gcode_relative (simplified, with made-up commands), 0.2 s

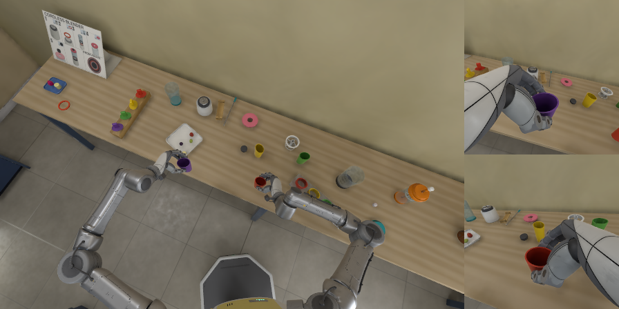R 621 -150 151, 32 55 -77, 86 -51 0, 41, tips 14 22 134, 25 79 136, 6 79 135, -11 74 131. L 701 211 318, -1 -66 -75, -100 2 -1, 41, tips 14 -21 134, 25 -78 135, 6 -79 135, -11 -74 131. Base. Camera 326 55 1365, 35 -6 -93, -10 -99 2

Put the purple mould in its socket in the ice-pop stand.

T1 G91 G1 X-0.7 Y-44.7 Z1.7 A0.1 B0.0 C-3.8 S25.7
T2 G91 G1 X0.0 Y-0.5 Z0.1 A0.0 B0.0 C0.0 S26.4
